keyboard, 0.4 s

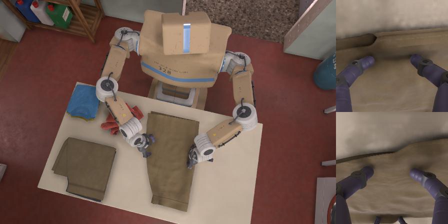R -84 1238 155, 30 95 -7, 24 0 97, 52, tips 0 -35 146, 0 34 147. L 123 1236 105, -14 99 3, -24 -1 -97, 52, tips 0 35 146, 0 -34 147. Base. Camera 1263, 0 96 27, 100 0 0

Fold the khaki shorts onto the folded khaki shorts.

R> d1 f3 x1 L> a1 f3
